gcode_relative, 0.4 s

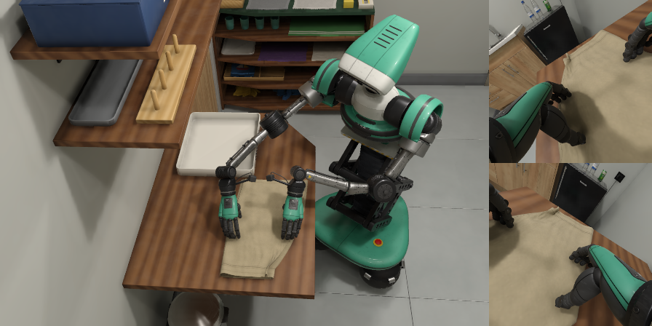R 716 -168 18, -7 14 -99, 81 59 3, 85, tips 14 -4 124, 21 96 126, 4 97 125, -12 97 122, -27 96 107. L 603 -25 18, 11 -11 -99, -80 -59 -2, 85, tips 14 4 124, 21 -96 125, 4 -97 125, -12 -97 122, -27 -94 107. Base. Camera 1484 718 1552, -48 -51 -71, -67 74 -7

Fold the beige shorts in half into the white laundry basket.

T1 G91 G1 X0.0 Y0.0 Z0.0 A0.0 B0.0 C0.0 S60.1
T1 M100 (thumb) -0.5 2.8 0.7
T1 M100 (index) -0.1 -6.5 1.4
T1 M100 (middle) 0.0 -2.0 0.7
T1 M100 (ring) 0.1 -4.0 -0.3
T1 M100 (little) -0.6 -5.6 0.6
T2 G91 G1 X0.0 Y0.0 Z0.0 A0.0 B0.0 C0.0 S61.7
T2 M100 (thumb) -0.4 -4.3 0.6
T2 M100 (index) -0.1 3.8 0.0
T2 M100 (middle) 0.0 2.1 0.6
T2 M100 (ring) 0.0 4.6 0.0
T2 M100 (little) 0.2 4.4 0.8
